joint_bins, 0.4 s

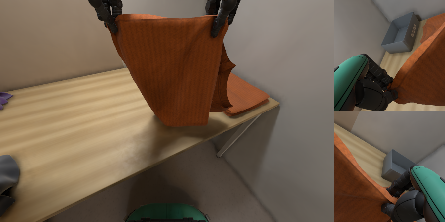R joints 109 41 -50 112 72 -102 49, 500 -103 343, 14 3 -99, 96 23 14, 2, tips 13 34 124, 21 51 126, 4 52 127, -13 49 122, -27 49 110. L joints 103 42 -44 109 75 -98 33, 515 120 346, 14 -5 -99, -89 42 -15, 0, tips 16 -37 124, 22 -53 126, 4 -49 126, -13 -47 122, -27 -49 109. Torso joints 164. Base. Head 0 34. Camera 187 0 403, 67 0 -74, 0 -100 0

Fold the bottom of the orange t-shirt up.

142 128 119 125 127 122 141 0 128 128 128 128 128 128 128 128 128 128 128 128 128 128 128 135 114 123 106 123 135 102 0 128 128 128 128 128 128 128 128 128 128 128 128 128 128 128 128 128 128 128 128 128
